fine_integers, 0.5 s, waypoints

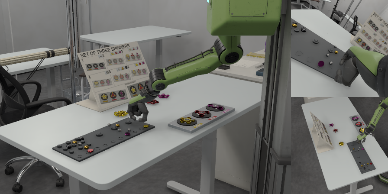R 345 -427 48, -1 2 -100, 73 -69 -3, 7, tips 17 31 107, 18 63 108, 7 43 74, -10 40 66. Camera 283 1114 668, 2 -95 -32, -100 -2 0
34489,-42685,4795,-28615,-12306,43,744,1715,3073,10681,1765,6285,10829,652,4349,7397,-999,4028,6579

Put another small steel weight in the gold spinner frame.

37703,-42063,2230,-28022,-14220,-19,713,1707,3054,10683,1748,6255,10799,645,4374,7327,-1000,4017,6530
